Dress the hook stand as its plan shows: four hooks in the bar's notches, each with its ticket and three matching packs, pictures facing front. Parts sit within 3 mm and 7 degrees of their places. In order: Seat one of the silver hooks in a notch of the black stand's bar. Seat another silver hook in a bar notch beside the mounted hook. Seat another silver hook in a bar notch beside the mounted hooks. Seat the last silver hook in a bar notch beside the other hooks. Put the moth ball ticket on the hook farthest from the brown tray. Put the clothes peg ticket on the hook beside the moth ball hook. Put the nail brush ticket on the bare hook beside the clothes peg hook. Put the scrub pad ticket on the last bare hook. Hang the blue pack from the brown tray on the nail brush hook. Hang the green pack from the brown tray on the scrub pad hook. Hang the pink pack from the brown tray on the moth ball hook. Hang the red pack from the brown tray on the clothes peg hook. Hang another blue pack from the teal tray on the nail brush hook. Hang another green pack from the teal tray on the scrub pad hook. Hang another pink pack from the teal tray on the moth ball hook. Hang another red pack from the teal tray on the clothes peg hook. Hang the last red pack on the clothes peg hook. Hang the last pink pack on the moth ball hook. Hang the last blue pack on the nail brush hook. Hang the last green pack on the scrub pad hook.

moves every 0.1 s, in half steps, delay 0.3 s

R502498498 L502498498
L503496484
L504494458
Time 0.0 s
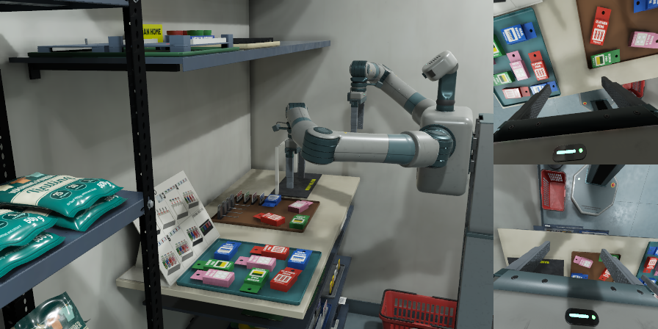C515 R619608773500600500460500408128e662554844 L544640693500600500540500592128e554584609

L506490424
L507488389
L508486363
L509484349
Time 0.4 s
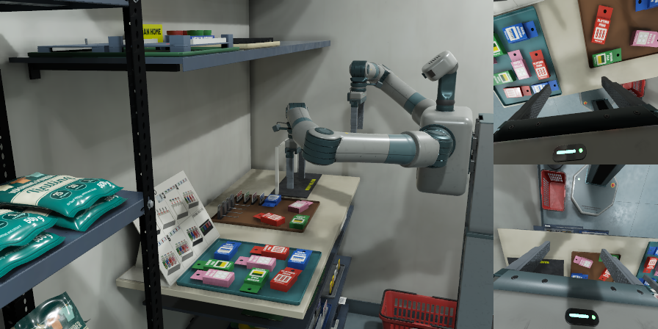C515 R618608773500600500460500408128e662554844 L544640688500600500540500592128e556585604

L510484343
L512484343
L511484347e590512391
R504500503 L511484356e590512401
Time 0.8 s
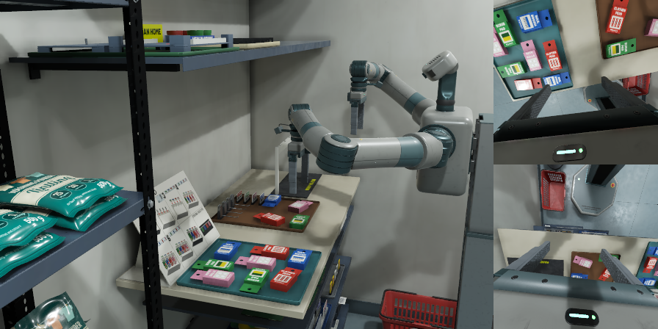C515 R619608773500600500460500408128e662554844 L545638668500600501540500592128e564586589

L510486374e581510420
L507488400
L505492434
L502494466
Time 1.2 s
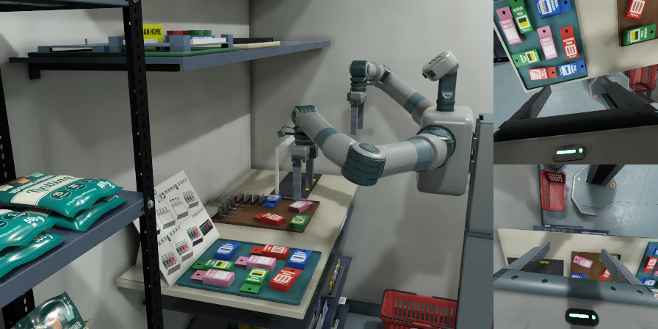C515 R619608773500600500460500408128e662555845 L546635641500600501540499592128e582589567

hold
hold
hold
hold
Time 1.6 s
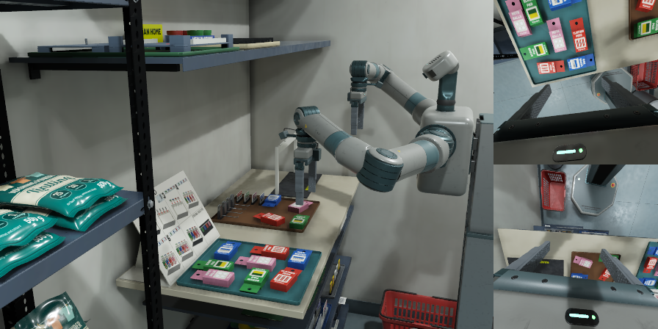C515 R619608773500600500460500408128e662555845 L546634632500600500540499592128e588590562

hold
hold
L506496501
hold
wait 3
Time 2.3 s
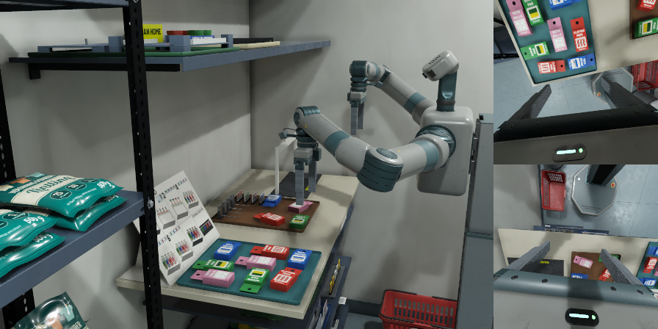C515 R619608773500600500460500408128e662555845 L547634632500600500540500592128e588590562

B500501502
B500506513
B500515530
B500523546
B499526552
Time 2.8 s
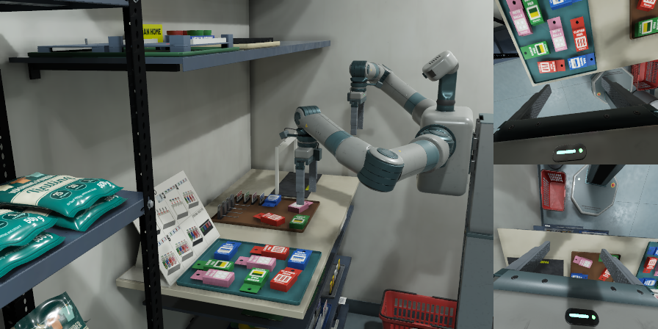C515 R618608773500600500460500408128e662555844 L547634632500600500540500592128e588590561

L500502490 B499524548
B500517534
hold
hold
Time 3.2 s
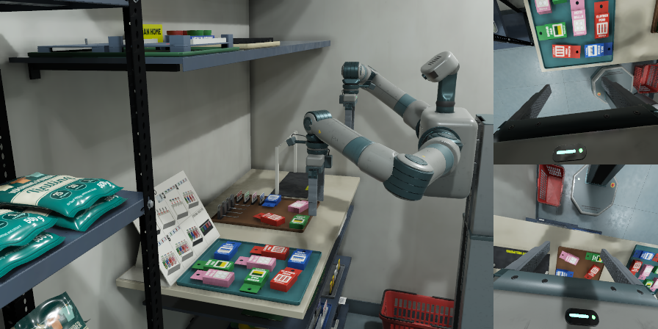C515 R605608753500600500472500404128e642555832 L553635604500600500528500596128e600590543

hold
hold
hold
hold
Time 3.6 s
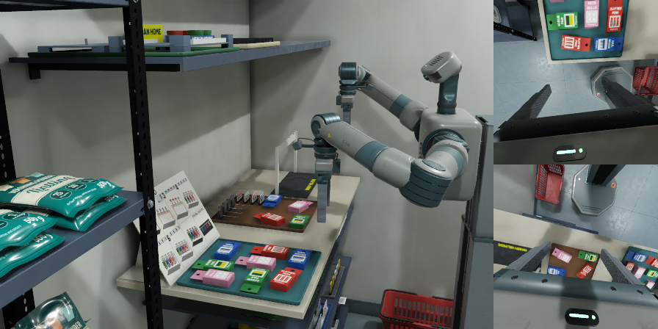C515 R602608748500600500476500403128e633555826 L556634597500600500524500597128e607590534

hold
hold
hold
hold
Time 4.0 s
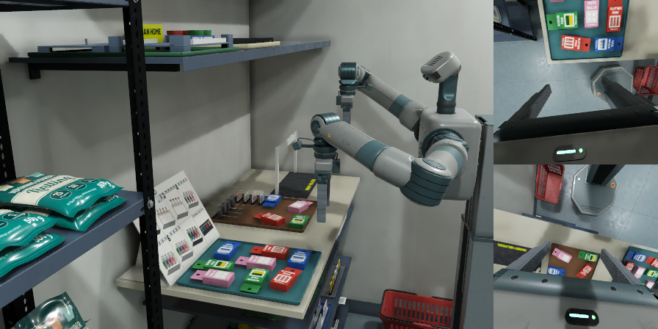C515 R602608746500600500476500403128e632555825 L555634596500600500524500597128e608590534

hold
R502498498
hold
R495502503500502500460
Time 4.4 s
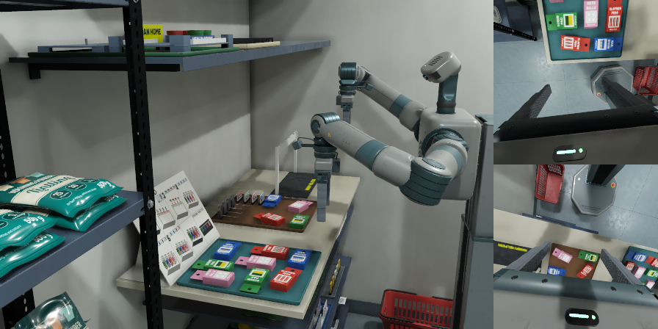C515 R602608747500600500476500403128e632555825 L555634597500600500524500597128e608590534

R474516509500506502460
R446532518501516504460
R412550524502538509460
R388562530501562515460e476528495
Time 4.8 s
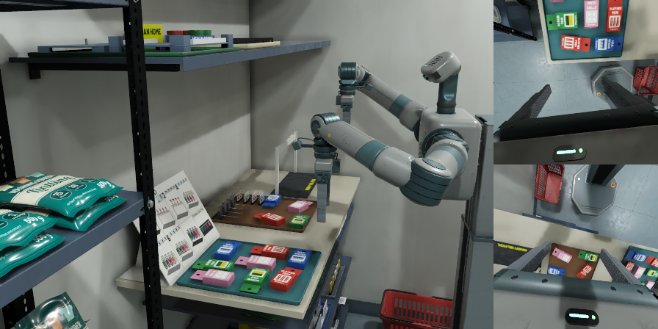C515 R601608747500600500476500403111e632555825 L555634596500600500524500597128e608590534

R380568532500586520481e477524494
R378566534499600524500e479520494
R379562534497606528500e475522491
R381562534494608529500e473526491
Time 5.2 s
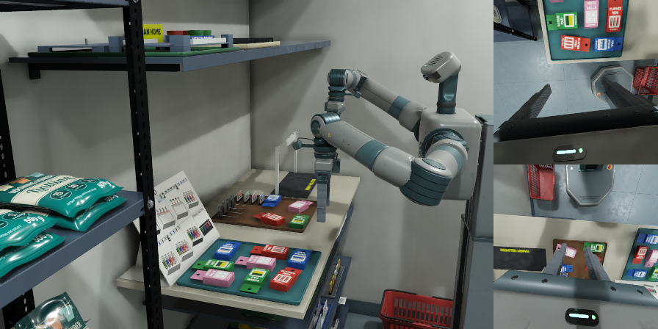C515 R584617751495600502449499414038e628560825 L555634596500600500524500597128e608590534

R382562532490608531500e473528491
R380562532485608534500e470532488
R380562532483608535500
R382562532479606537500
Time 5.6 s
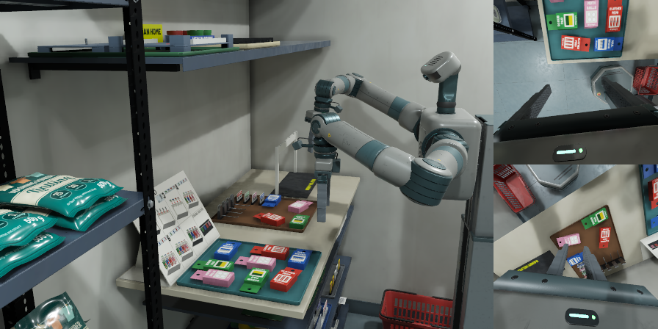C515 R567626756484599506414489450038e625562824 L556634596500600500524500597128e608590534

R382562532475606536500
R382560532472604537500
R380560532468602539500
R382560532466602540500e463560481
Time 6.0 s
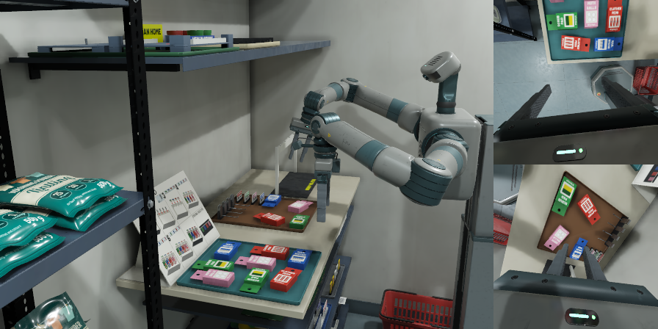C515 R548637761472595510405471508038e620568822 L555634596500600500524500597128e608590534

R382560530462600542500
R382558530459598543500
R382560532457596543500
R382560532453594544500
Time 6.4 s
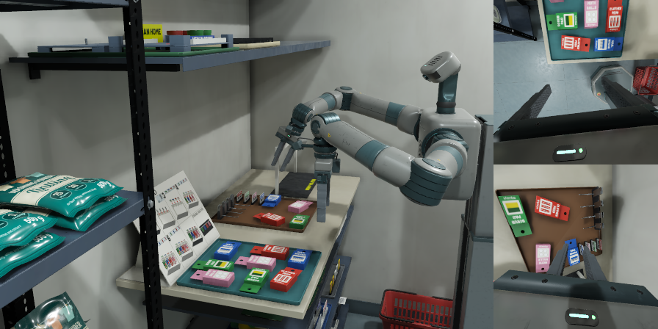C515 R526648766458590514438460568038e613579818 L555634596500600500524500597128e608590534

R380560532451592546500
R378560532451586546500
R376562533454574540500e462586452
R380562532463558534500
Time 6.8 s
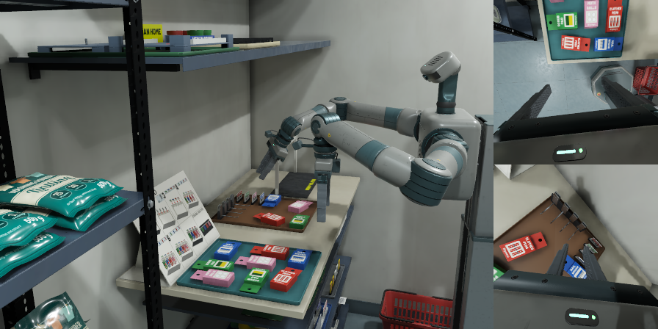C515 R507658771447583518491473596038e607592814 L555634596500600500524500597128e608590534

R399552528475538524500
R425540520
R457522512
hold
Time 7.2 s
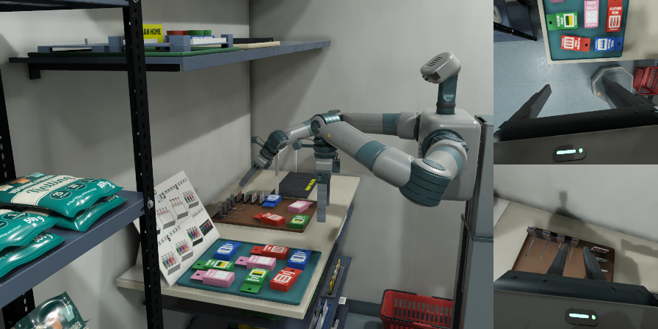C515 R487668776440577521529496596038e600605806 L555634596500600500524500597128e608591534

hold
hold
hold
hold
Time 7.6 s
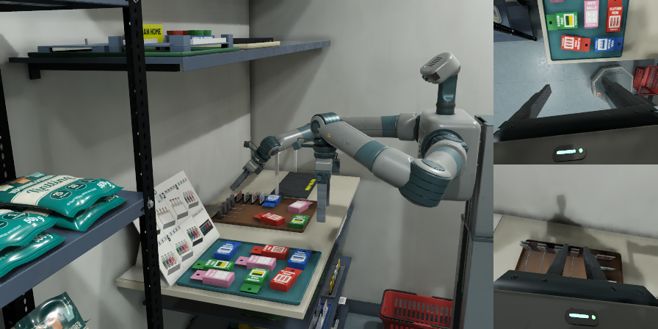C515 R482671778438576521532499595038e598608803 L555634596500600500524500597128e608591534

R502498500
hold
R504496501
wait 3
R497512506
R490528508
R486542510
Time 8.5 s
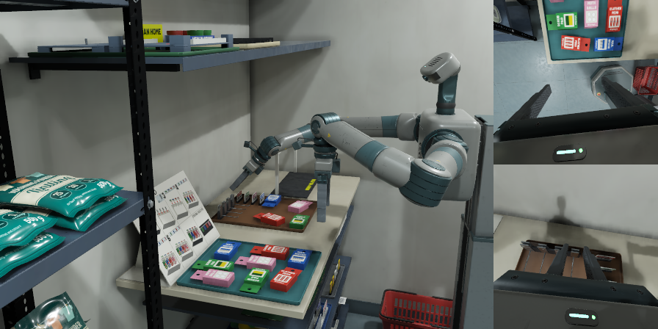C515 R482671777438576521532500595038e598608803 L555634596500600500524500597128e608591534

R486542508
R489538506500502502500
R493532507
R495520505
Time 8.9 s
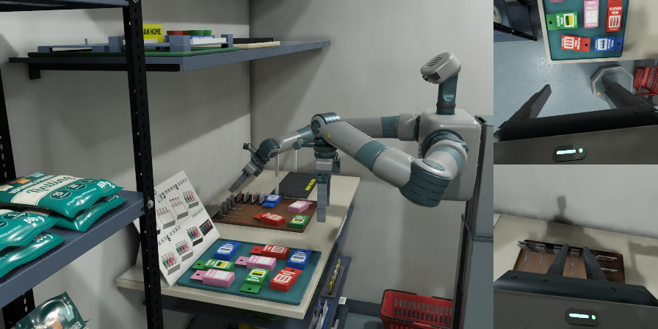C515 R480675778438576521532500595038e598610801 L556634596500600500524500597128e608591534

hold
hold
R504500501500500500496
R504498501
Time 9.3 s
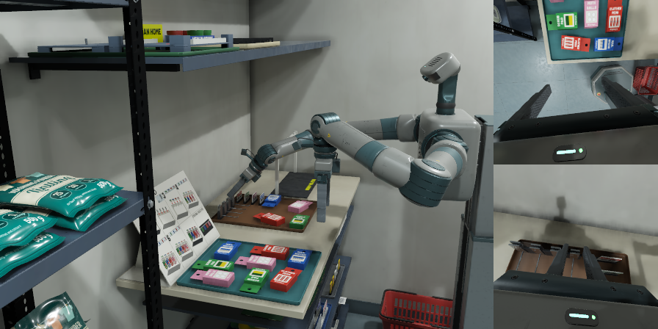C515 R478681779438575522533500594038e597614799 L555634596500600500524500597128e608591534

R504498503500500500496
hold
R502498502500500500496
hold
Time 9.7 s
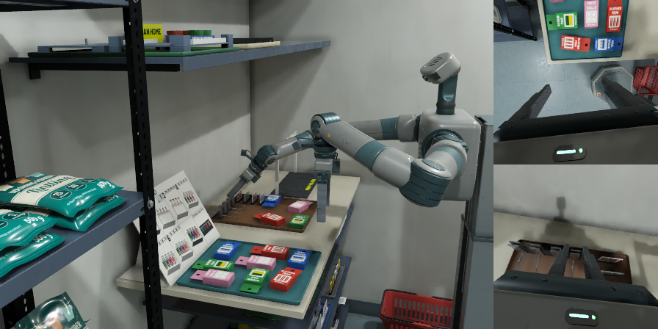C515 R478681779438575522533500594034e597614798 L555634596500600500524500597128e608591534

R502498500500500500496
hold
R504498501500500500496
hold
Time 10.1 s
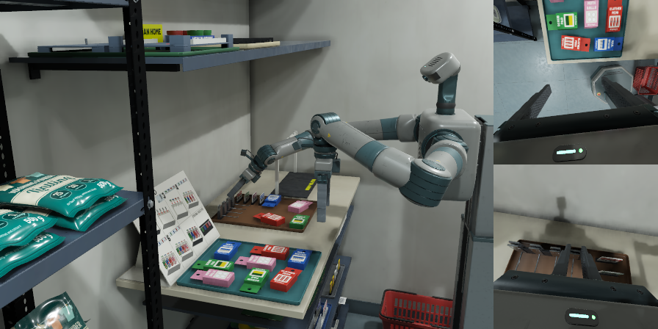C515 R478681779438575522533500594025e597614798 L555634596500600500524500597128e608591534

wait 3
R504498503
hold
hold
R504472503
R504444503
R502410509e502450511
R501392518e504438513
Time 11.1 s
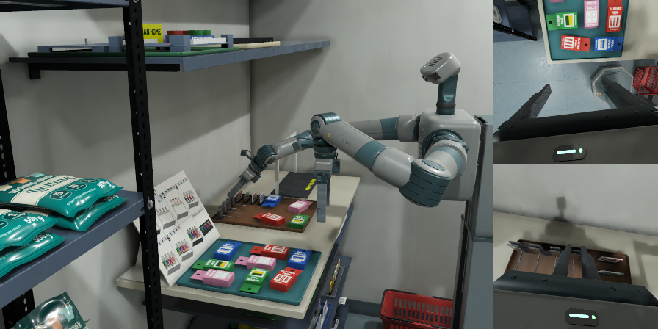C515 R478681779438576522533500594024e597614799 L555634596500600500524500597128e608591534

R496378544
R492374574
R494378605
R503388623
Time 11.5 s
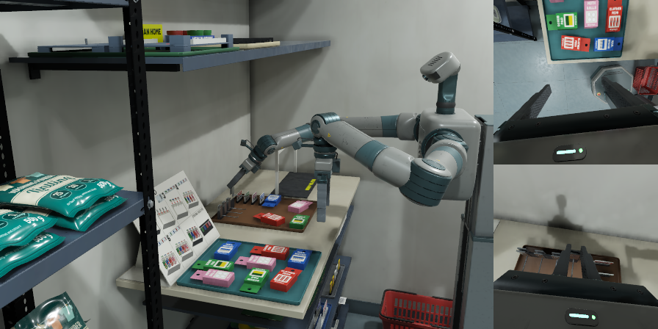C515 R478668781438575522533500594024e597607801 L555634596500600500524500597128e608590534

R523404637
R542416642
R558428645
R568436645498498500500
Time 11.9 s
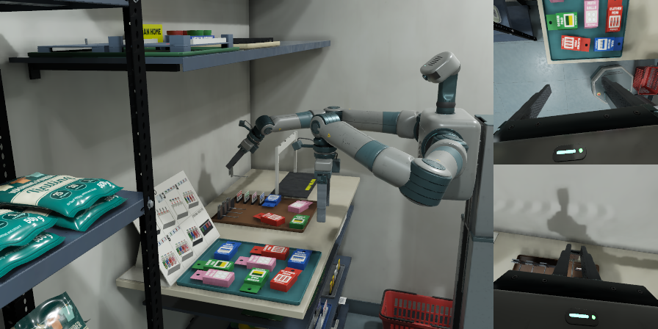C515 R477647800438576522533500594024e601596808 L555634596500600500524500597128e608590534

R576442645
R580446644
R585448642e577480566
R587452641
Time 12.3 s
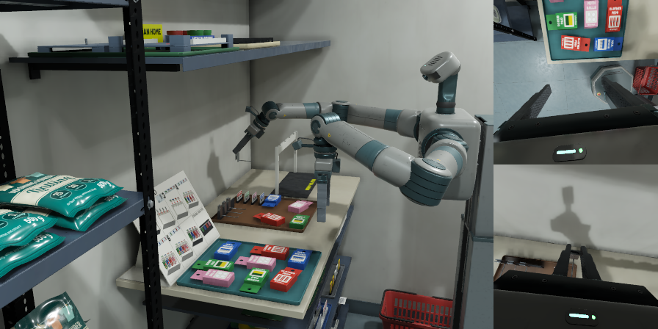C515 R487637823438576521532500595024e613592821 L556634596500600500524500597128e608590533

R589452641
R591454640
R593458640
R596460638500500498500
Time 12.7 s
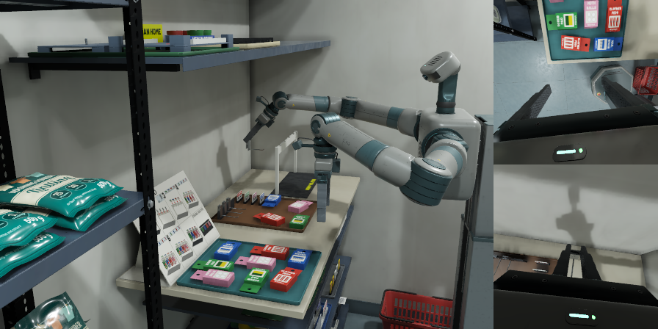C515 R498630843438576521532500595024e623589829 L555634596500600500524500597128e608590533

R600462637
R603466634
R609472631
R614478626
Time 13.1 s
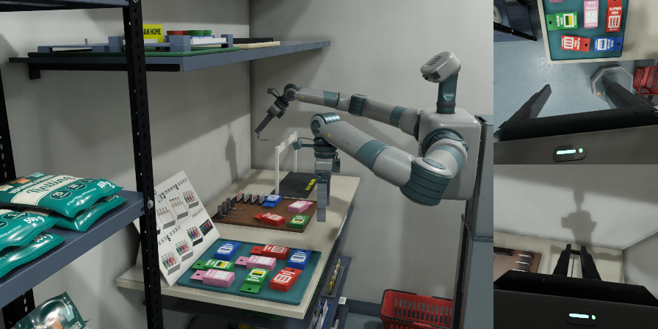C515 R513623865439576520532500595024e636588838 L556634597500600500524500597128e608590533

R621488621
R627496614
R628508600
R624516585
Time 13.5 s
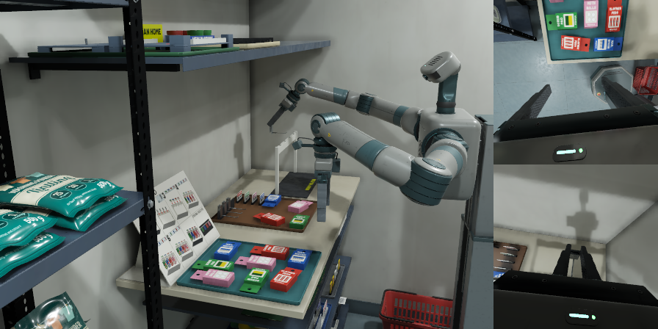C515 R530619887439576520532500595024e648588843 L556634597500600500524500597128e608590534

R610522562
R588522541
R555514521
R529506510
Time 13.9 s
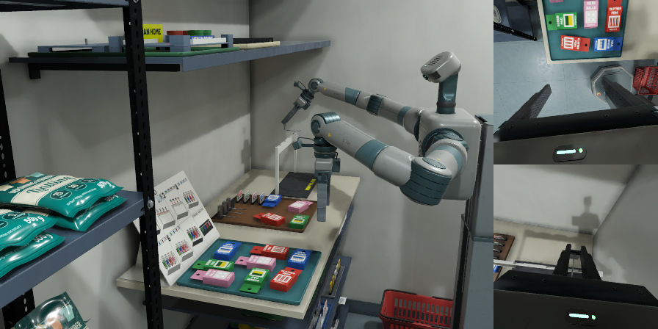C515 R550621903439576521532500595024e662590848 L556634597500600500524500597128e608590534

hold
hold
hold
hold
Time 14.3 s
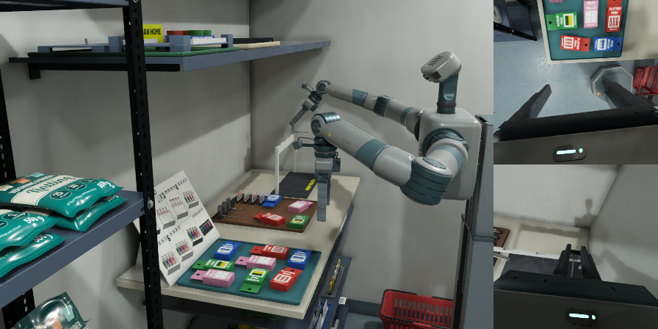C515 R559623907439576521532500595024e671592850 L556634597500600500524500597128e608590534

hold
hold
R501496494
Re496494499
hold
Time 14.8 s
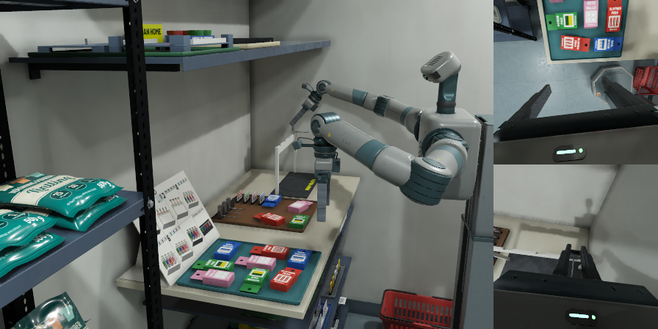C515 R559623907439576521532500595024e671592850 L556634597500600500524500597128e608590534

hold
hold
hold
hold
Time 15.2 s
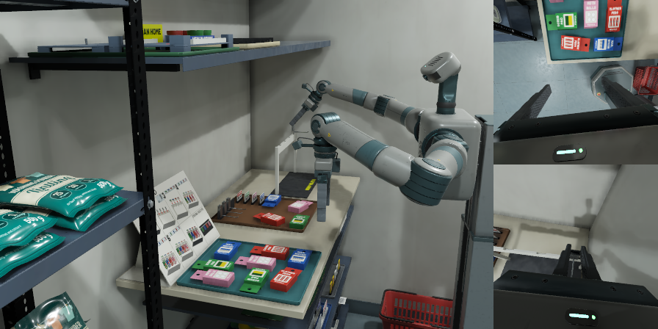C515 R559623907439576521532500595024e671591850 L556634597500600500524500597128e608590534

R502500498
R503504496500498500500
R503508494
R503512494
R503512494
R503512496
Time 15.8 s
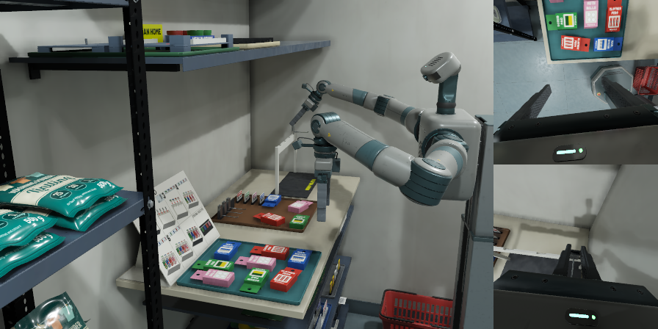C515 R559624907439577520532500595024e671591850 L556634597500600500524500597128e608590534

R502512498
R502512498
R502512498
R503512496
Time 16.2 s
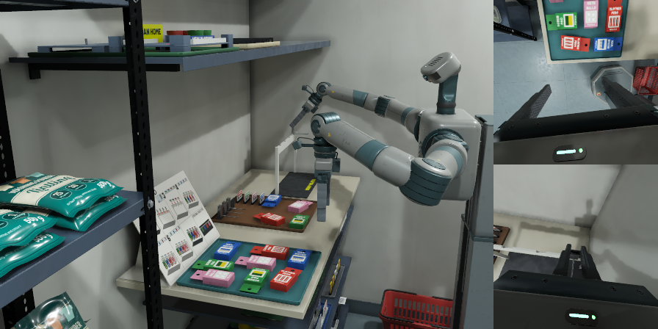C515 R559626906439577520531500595024e672592850 L556634597500600500524500597128e608590534

R503512496
R500512498
R502512498
R502512498
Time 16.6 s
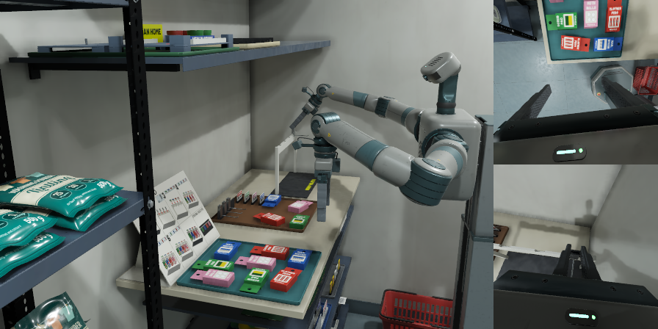C515 R559628906439577520531500595024e673593850 L556634597500600500524500597128e608590534

R502512498
R502512498
R502510498
R502506498
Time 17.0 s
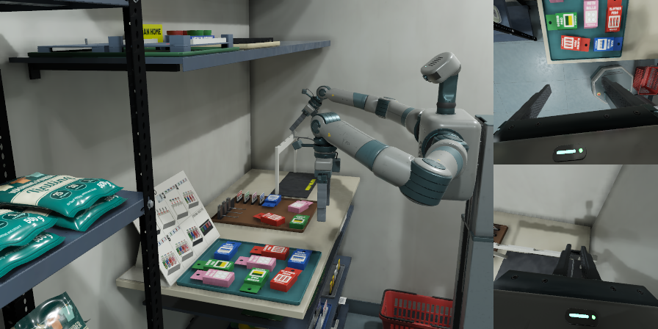C515 R559631906439577520531500595024e673594850 L556634597500600500524500597128e608590534

R502502498
R502500498500500502517
hold
hold
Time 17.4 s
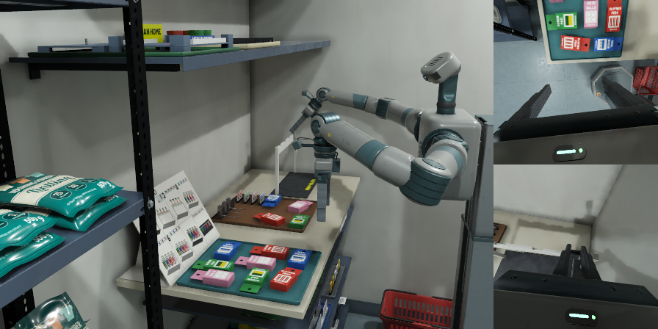C515 R559633906439577520531500595024e673595850 L556634597500600500524500597128e608590534

hold
hold
hold
R505474493
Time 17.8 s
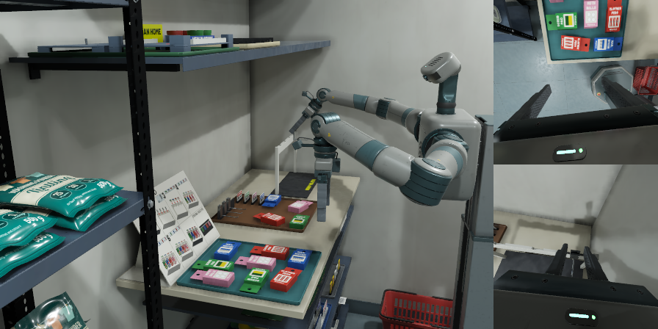C515 R559633906438576520531501595041e674595850 L556634597500600500524500597128e608590534

R506450481500500500497
R492436448
R470440413
R446456380502500500500
R431472363502500502500e470486496
R422486355e465488493
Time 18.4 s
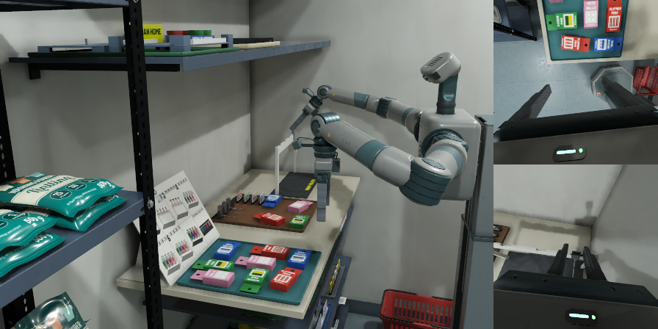C515 R559628904438576520531501595038e675594850 L556634597500600500524500597128e608590534

R418494352501500504500
R417498350501500506500
R417504350501500506500
R416506352501500506500
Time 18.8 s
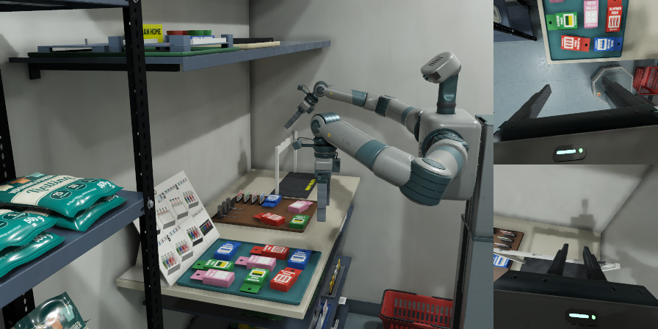C515 R549623884438576521532500595038e672592850 L555634597500600500524500597128e608590534

R416506352501500506500
R416508354503500507500e410496473
R416510354503500507500e401492465
R416514354
